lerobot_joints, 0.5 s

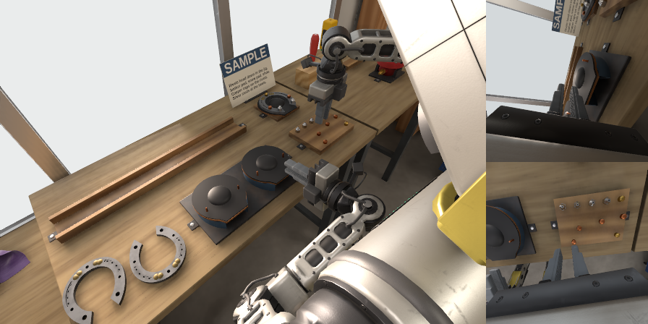R joints 93 54 -91 99 -88 91 -148, 460 -264 120, 0 0 -100, 22 -97 0, 19. L joints 23 -6 -82 102 -62 -98 -19, 383 -81 92, 99 11 -12, -12 -1 -99, 13. Torso joints 406. Base. Camera 62 246 582, 60 -35 -72, -56 -83 -6
{"right_j1.pos": 93.4, "right_j2.pos": 54.1, "right_j3.pos": -90.9, "right_j4.pos": 98.7, "right_j5.pos": -88.0, "right_j6.pos": 91.4, "right_j7.pos": -148.3, "right_grip.pos": 18, "left_j1.pos": 23.0, "left_j2.pos": -5.6, "left_j3.pos": -81.9, "left_j4.pos": 102.0, "left_j5.pos": -62.0, "left_j6.pos": -97.9, "left_j7.pos": -18.9, "left_grip.pos": 11, "t1.pos": 405.7, "forward.pos": 0.0, "left.pos": 0.0, "turn_left.pos": 0.0}

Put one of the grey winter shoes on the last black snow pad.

{"right_j1.pos": 88.4, "right_j2.pos": 58.7, "right_j3.pos": -92.9, "right_j4.pos": 101.8, "right_j5.pos": -91.8, "right_j6.pos": 85.9, "right_j7.pos": -143.7, "right_grip.pos": 18, "left_j1.pos": 25.9, "left_j2.pos": -1.8, "left_j3.pos": -65.3, "left_j4.pos": 121.5, "left_j5.pos": -48.2, "left_j6.pos": -100.4, "left_j7.pos": -39.2, "left_grip.pos": 45, "t1.pos": 405.4, "forward.pos": -0.1, "left.pos": 0.0, "turn_left.pos": 0.0}
